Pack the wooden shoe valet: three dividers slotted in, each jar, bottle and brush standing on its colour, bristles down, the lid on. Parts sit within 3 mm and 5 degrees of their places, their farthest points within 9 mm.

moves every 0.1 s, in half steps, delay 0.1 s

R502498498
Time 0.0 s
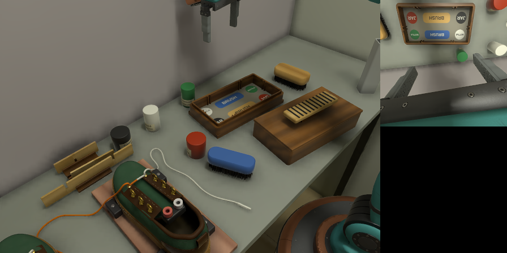C542 R516593454500600500434500425110

R501494492
R496486483500498500460
R483480461502494502460
R463476436501488504460
R436478406503482505460
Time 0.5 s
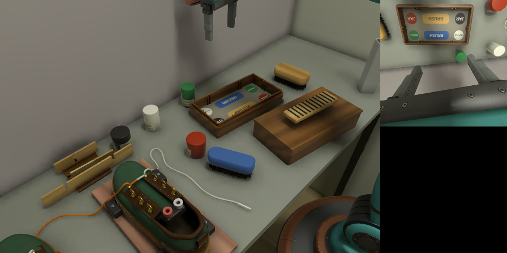C542 R513591449500600500436500423067

R410482382503474507460
R387486367505466509465
R372490359502458512500
R365492358502446516500
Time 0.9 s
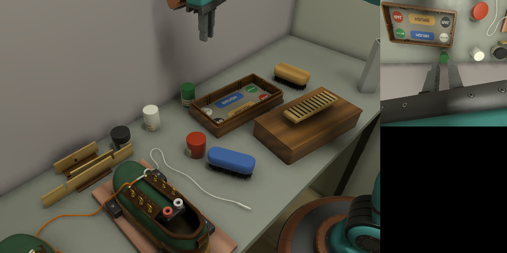C542 R500589434497600502446500416009

R356498361499434520500
R349500368499422524500
R342500373496410528500
R338504376496400532500
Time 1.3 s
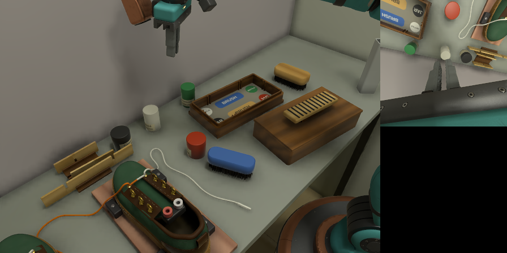C542 R474589411485599499484497401009

R335506380493392535500
R339522382493392535500
R346542389491396533500
R361576398494412529500
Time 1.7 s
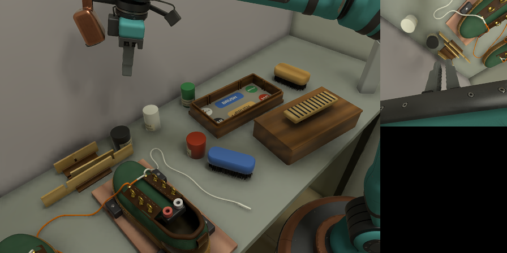C542 R452591396474596487533496406009

R383610413495432523500
R409642429496456516500
R433662444497476510500
R451666459
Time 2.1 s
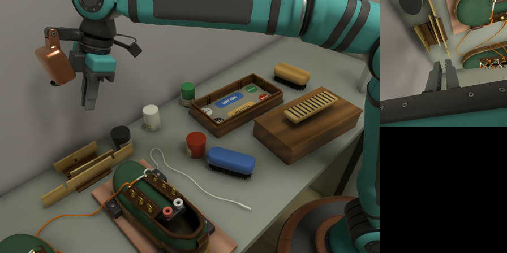C542 R434607382470592474565500424009

R464656469
R477626479
R486592484
R493554491
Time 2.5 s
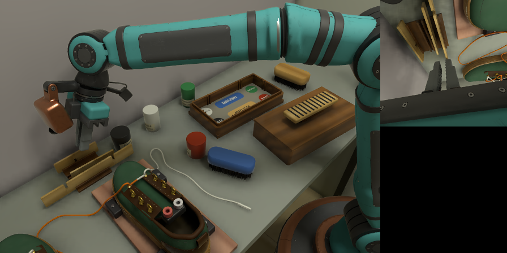C542 R427631378470591473567500425009

R499526496
hold
hold
hold
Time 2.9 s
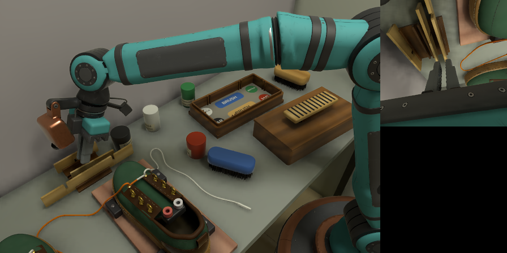C542 R427636377470591473567500425009

hold
hold
R504496501
R504494501
hold
R504494501
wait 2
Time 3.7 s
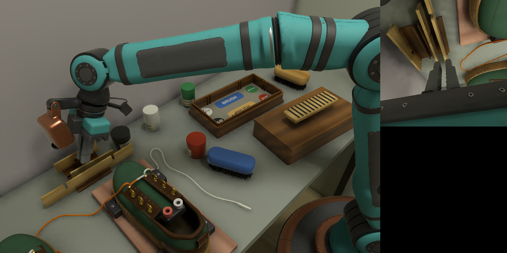C542 R427636377470591473567500425009

R508504501500498500500
R510514503
R510530501500496500500
R508544501
R504550499
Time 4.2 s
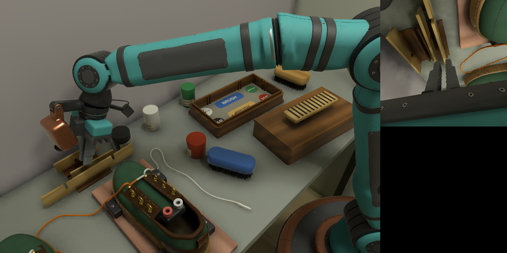C542 R428640377470591472568500426009

R501550496
R501540496
R500528498
hold
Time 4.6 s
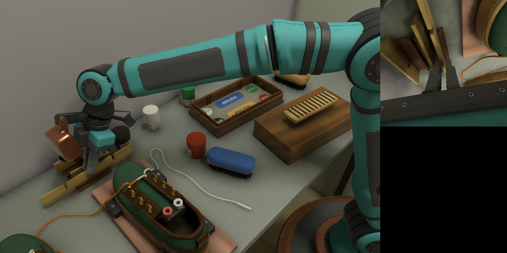C542 R427647376470591472568500427009

R502504500
hold
R502498498500500500490
hold
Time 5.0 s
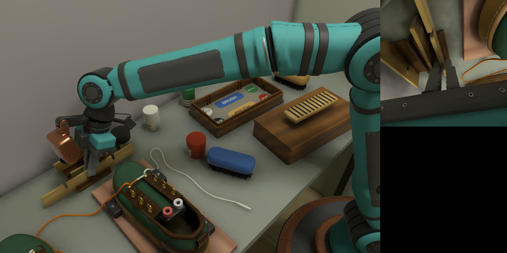C542 R427648376470591472568500427004

hold
hold
hold
hold
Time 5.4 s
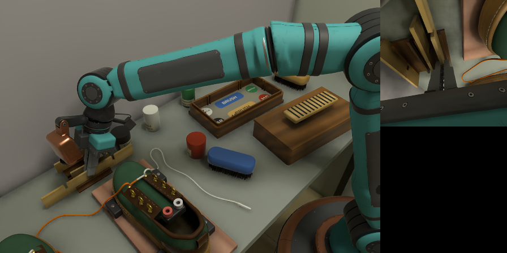C542 R427648376470591472568500427004

hold
R502484500
R504468503
R506436503
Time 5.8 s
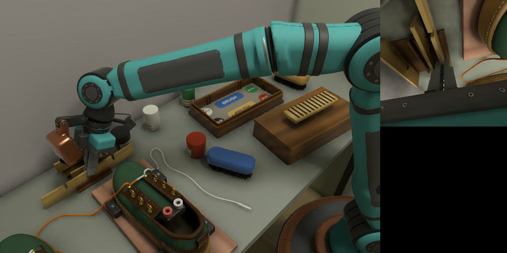C542 R427647376470591472568500427004

R515410510
R544398530500502500500
R579406556500504500500
R612428580500506502500
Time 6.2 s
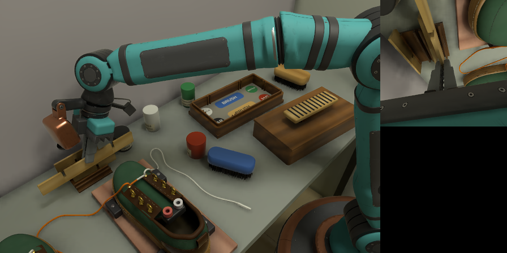C542 R432634380470591472567500426004

R636452598
R645472605500506500500
R650484610
R652490610500506498500
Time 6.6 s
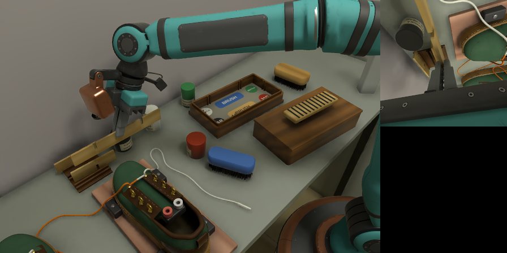C542 R453628395468591473565500424004

R654494611
R654496611502506498500
R654496611
R654498611502506498500
